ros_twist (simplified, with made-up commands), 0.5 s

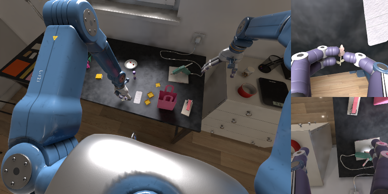R 659 -225 995, 0 0 -100, 0 100 0, 126, tips 0 -75 146, 12 74 147, -12 74 147. L 478 275 773, 0 0 -100, -26 -97 0, 9, tips 0 16 130, 12 -8 130, -12 -13 131. Camera 143 19 1492, 47 14 -87, 28 -96 -1

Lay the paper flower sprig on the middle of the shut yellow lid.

right_twist: {linear: {x: 0.000, y: 0.000, z: 0.000}, angular: {x: 0.00, y: 0.00, z: 0.00}}
right_gripper: {position: 0.126}
right_thumb: {thumb_x: 0.000, thumb_y: 0.000, thumb_z: 0.000}
right_index: {index_x: 0.000, index_y: 0.000, index_z: 0.000}
right_middle: {middle_x: 0.000, middle_y: 0.000, middle_z: 0.000}
left_twist: {linear: {x: 0.000, y: 0.001, z: 0.034}, angular: {x: 0.00, y: 0.00, z: 0.00}}
left_gripper: {position: 0.000}
left_thumb: {thumb_x: 0.000, thumb_y: 0.000, thumb_z: 0.000}
left_index: {index_x: 0.000, index_y: 0.000, index_z: 0.000}
left_middle: {middle_x: 0.000, middle_y: 0.000, middle_z: 0.000}
